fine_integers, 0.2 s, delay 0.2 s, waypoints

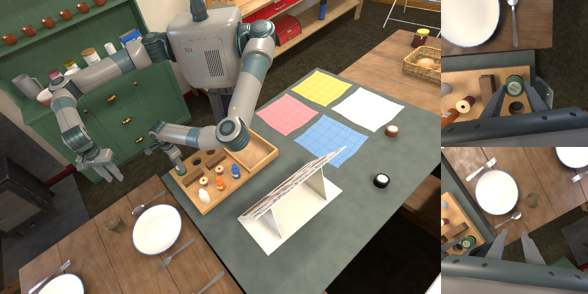R 604 -346 218, 1 0 -100, 19 -98 0, 41. L 426 -158 68, 0 0 -100, -60 -80 0, 52. Base. Camera 1026 367 985, -60 -28 -75, -21 96 -19
60383,-34627,21776,31268,2984,96,4062,42597,-15788,6822,29820,-9853,-42,5205,0,0,0

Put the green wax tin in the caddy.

60389,-34590,21785,31259,2984,92,4062,42527,-15767,4974,29819,-9856,-42,4846,4,-10,-7
